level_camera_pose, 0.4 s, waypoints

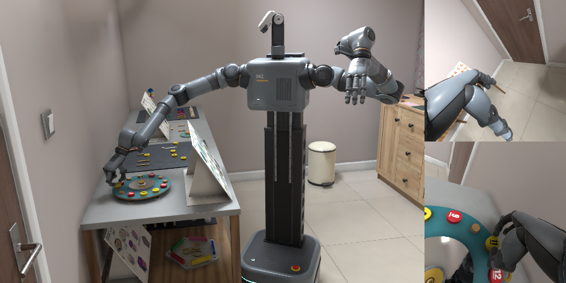R -472 686 1600, -1 100 0, -66 0 -75, 13, tips 17 25 108, 26 65 110, 6 45 64, -14 43 56. L 482 284 1338, 0 100 0, 39 0 92, 96, tips 17 13 122, 29 -106 123, 6 -107 125, -18 -107 121. Base. Camera 736, -2 30 95, 100 5 0
R382671650499600500434500425013t500500500i500500500m500500500r500500500 L621571584500600500539500592096t500500500i500500500m500500500r500500500 B500500500

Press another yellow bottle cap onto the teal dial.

R382672650499600500434500425000t504519491i499481489
